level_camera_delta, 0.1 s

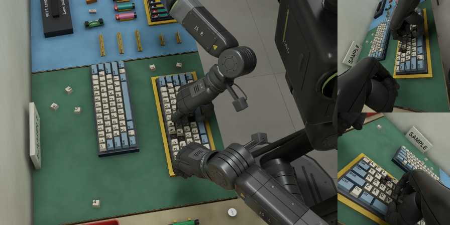R 51 1077 730, 0 100 0, -98 0 -20, 9, tips 18 30 107, 18 64 108, 6 43 72, -10 40 65, -22 39 59. L 58 1040 560, 0 100 0, 64 0 -77, 0, tips 21 -44 80, 17 -48 125, 6 -44 74, -10 -40 66, -23 -39 60. Base. Camera 1115, -1 82 58, 100 1 0

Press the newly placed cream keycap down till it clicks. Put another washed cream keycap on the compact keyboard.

R457489508505489501499t500501500i500500500m500500501r500500501l500500500 L500500500t500500500i500500500m500500500r500500500l500500500 B500500500
